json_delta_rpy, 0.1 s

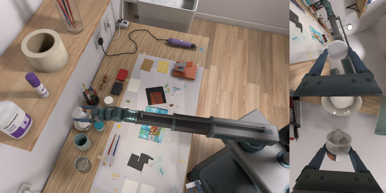R 807 -765 152, 76 -60 -26, 62 79 0, 66. L 487 -140 216, -26 -97 0, -25 7 97, 65. Camera 741 -158 1252, -25 -41 -88, -87 50 1

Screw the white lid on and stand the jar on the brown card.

{"right": {"position": {"x": 7.4, "y": -7.1, "z": 16.6}, "rotation": {"roll": -2.5, "pitch": -3.0, "yaw": 0.0}, "grip": 0.70}, "left": {"grip": 0.69}}
